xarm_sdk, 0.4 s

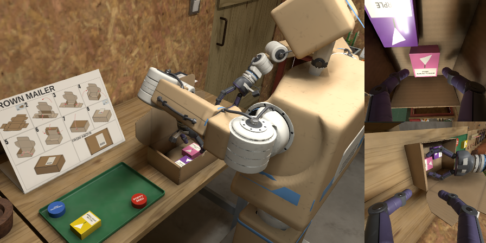R 385 -207 956, 22 70 -68, 19 66 73, 50, tips 0 -34 146, 0 33 147. L 393 -54 845, -2 -41 -91, 100 -5 0, 63, tips 0 41 146, 0 -39 147. Base. Camera -195 789 1603, 52 -67 -54, -76 -65 8
right.set_servo_cartesian([385.1, -207.1, 956.2, 133.1, 0.7, 163.0])
right.set_gripper_position(334)
right.move_thumb(0.0, -33.6, 145.6)
right.move_index(0.0, 32.6, 146.8)
left.set_servo_cartesian([392.6, -54.0, 844.6, -180.0, 24.0, 87.2])
left.set_gripper_position(424)
left.move_thumb(0.0, 40.6, 146.1)
left.move_index(0.0, -38.9, 146.8)
base.move(0.0, 0.0, 0.0)

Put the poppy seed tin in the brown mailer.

right.set_servo_cartesian([385.1, -207.1, 956.4, 133.0, 0.8, 163.0])
right.set_gripper_position(338)
right.move_index(0.0, 33.5, 146.6)
left.set_servo_cartesian([389.9, -10.0, 915.4, -178.9, 23.2, 94.3])
left.set_gripper_position(434)
left.move_thumb(0.0, 41.6, 146.1)
left.move_index(0.0, -40.4, 146.7)
base.move(0.1, 0.2, 0.0)
